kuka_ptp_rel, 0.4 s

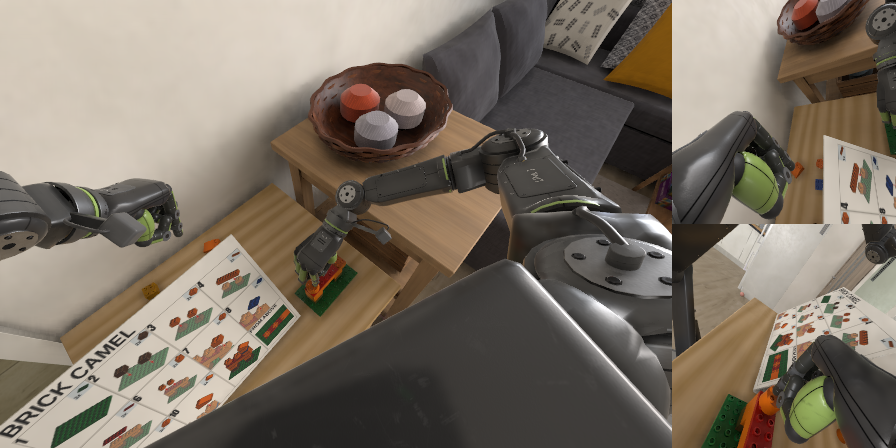R joints 60 46 -101 97 131 -47 -94, 304 -80 813, -18 28 -94, -34 88 33, 0, tips 21 44 81, 18 45 124, 6 43 74, -10 40 67, -22 39 60. L joints 65 50 -59 131 62 -80 39, 404 111 1041, -1 0 -100, -81 58 0, 0, tips 21 -44 81, 17 -47 124, 6 -44 75, -10 -40 66, -22 -38 60. Torso joints 469. Base. Head -26 58. Camera 85 -30 1424, 48 -23 -85, -44 -90 0

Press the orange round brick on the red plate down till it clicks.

R: PTP_REL {A1 -2.67, A2 -1.29, A3 0.72, A4 -3.08, A5 0.05, A6 0.08, A7 -3.04}
R: SET_index({index_x 0.5, index_y -1.2, index_z 0.2})
L: PTP_REL {A1 0.01, A2 -0.08, A3 -0.02, A4 -0.20, A5 0.02, A6 0.03, A7 -0.11}
